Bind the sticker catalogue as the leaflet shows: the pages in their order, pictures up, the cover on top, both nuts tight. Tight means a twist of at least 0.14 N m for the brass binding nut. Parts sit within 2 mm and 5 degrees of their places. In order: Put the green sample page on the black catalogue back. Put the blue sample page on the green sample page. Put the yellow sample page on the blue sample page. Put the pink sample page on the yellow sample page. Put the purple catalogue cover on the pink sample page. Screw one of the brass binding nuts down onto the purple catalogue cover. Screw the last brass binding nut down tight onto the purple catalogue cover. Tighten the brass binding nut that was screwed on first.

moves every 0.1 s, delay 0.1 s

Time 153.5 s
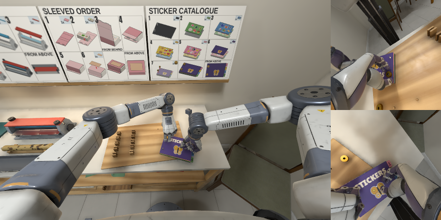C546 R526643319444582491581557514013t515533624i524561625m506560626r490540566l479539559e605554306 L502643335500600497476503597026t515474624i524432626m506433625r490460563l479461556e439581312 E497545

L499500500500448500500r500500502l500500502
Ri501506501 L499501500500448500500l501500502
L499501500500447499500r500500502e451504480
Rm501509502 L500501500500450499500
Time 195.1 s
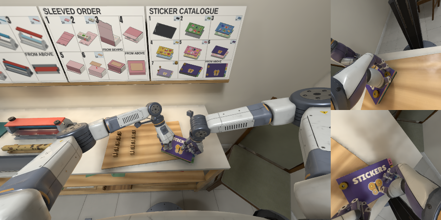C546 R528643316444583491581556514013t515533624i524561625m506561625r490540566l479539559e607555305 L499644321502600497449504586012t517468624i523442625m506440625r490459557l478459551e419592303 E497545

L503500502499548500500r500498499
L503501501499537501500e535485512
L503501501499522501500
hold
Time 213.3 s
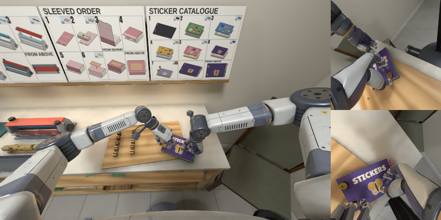C546 R527643316444582491581557514013t515533624i524561626m507561626r490540566l479539559e607555305 L499640321504600499407504536030t516476624i524431625m506430625r490460563l478461557e405596295 E497545

L500499501500486500500t500499500m500501500r500500502l500500502
L500501500500474501500
L500501500500464501500
L501501500500459500500l501500501
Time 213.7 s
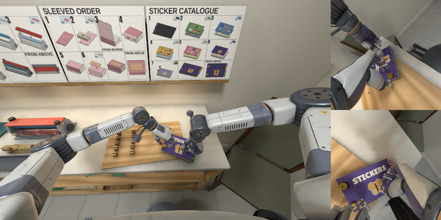C546 R527643316444582491581557514012t515533624i524560626m506561626r490540566l479539559e607555305 L499639322503600499401504515030t515476625i524431625m506431625r490460566l478461559e402596292 E497545

L501500500500461499500
L501500500500467499500
Ri501505501 L501500500500475500500
L501500501500487500500
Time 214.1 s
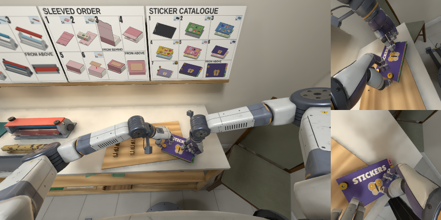C546 R528643316444582491581557514012t515533624i524561626m506561626r490540566l479539559e607555305 L499639321504600501408504462030t515476625i524431625m506431625r490460566l479461559e398600286 E497545

hold
hold
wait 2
L499504501500500501500t500498499
L498507501t500493499i500502500m500502500r500500499l500500499
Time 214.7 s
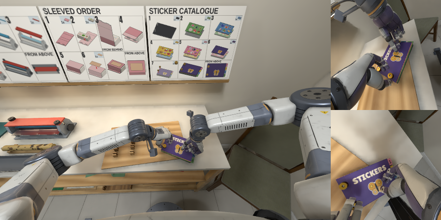C546 R528643316444582491581557514013t515533624i524561625m506561626r490540566l479539559e607555305 L500639321504600502413504451030t515476625i524431625m506431625r490460566l479461559e398602285 E497545

L499510501t500498500r500499500l500501500
L500511501t500495499m500502499r500500499
L500510500t500502500m500501500r500500501l500500501
Rm500510502 L500507500
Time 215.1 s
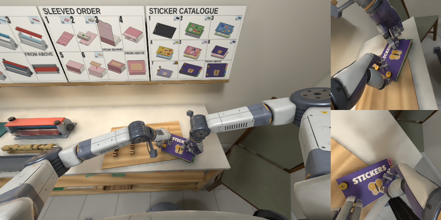C546 R528643316444583491581557514013t515533624i524561625m506561626r490540566l479539559e607555305 L499643321503600502413504451024t515472624i524433625m506433625r490460566l479461559e398603283 E497545

Lt500503501
hold
Ri500505501 Lt500502501
hold
Lt500503500
Ri501505501m501511503 L500502501500499500500t500496500i500504500m500504500
Rm501511504 L500502501500497500500
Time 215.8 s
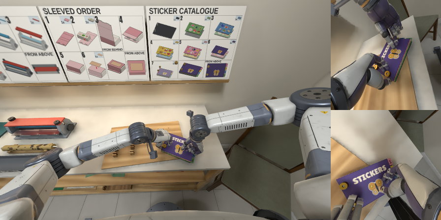C546 R527643316444582491581557514013t515533624i523561625m506560625r490540566l479539559e607555305 L499644321503600502413504451024t515472624i524433625m506433625r490460566l479461560e398604283 E497545

L500502501500496500500i500504500m500505500
L501502501500498500500t500495500i500504500m500499500
L501502501500501500500i500504500m500499500
L500502501500503500500t500497499i500501500m500502499r500500499
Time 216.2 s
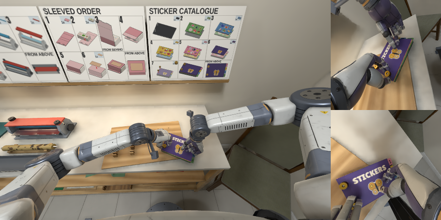C546 R527643316444583491581557514013t515533624i524561625m506561626r490540566l479539559e607555305 L499644321503600502414504449017t515469624i524438625m506436625r490460566l479461560e399605283 E497545

Ri501504501 L500502501500506500500t501488496i499504498m500508497r500500498l500500498
Rm500510503 L500502502500510500500t502478491i498509496m499513495r500500497l501500497
L500501502500519500500t503475489i498512495m499514494r500500497
L500501502499530500500t502474488i498512495r500500497l501499497
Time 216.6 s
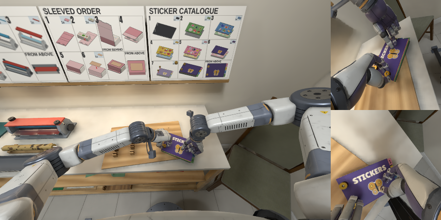C546 R528643316444583491581556514013t515533624i524561625m506561626r490540566l479539559e607555305 L499644321503600502409503459012t516465623i523439624m506438625r490460564l479461558e398603284 E497545

Ri501503501 L500501502499538500500i498513495m500513494r500500497
L500501502500540499500i498513495m500513494r500500497l500500498
Rm500509502 L501500502500538499500t497476489r500500497l500500498
L501500501499531500500t494477490l500500498
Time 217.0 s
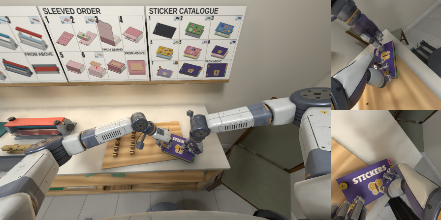C546 R528643316444583491581556514013t515533624i524561625m506561626r490540566l479539559e607555305 L499644321503600500400503504008t522463622i524440624m505439624r490460561l479460555e400596291 E497545

Ri500503502m501510503 L501500501499521500500t491478491r500499497l500499498
Ri500504502 L500500500499511500500t488480491m501510495l500499498
Lt486481492i498512496m501509496l500499498
Lt485482492i498511496m501508496r499499499
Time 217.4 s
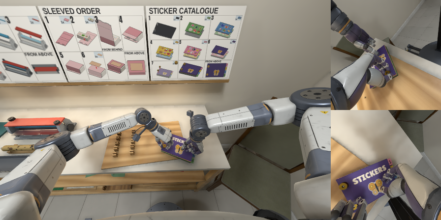C546 R527643316444582491581557514012t515533624i523560626m506560625r490540566l479539559e607555305 L499644322504600498407504535008t524463622i524439624m505441624r490459558l479459552e405595295 E497545

L501500500500500500500t488482492m501507496r499499499l500499499
Ri501505501 Lt495487495i498508497m501505497r500499499
L501500500500498500500t499495498i499503499m500502499r501500500
L501500500500497500500t502500500i500499500m500499500r501501501l500501501
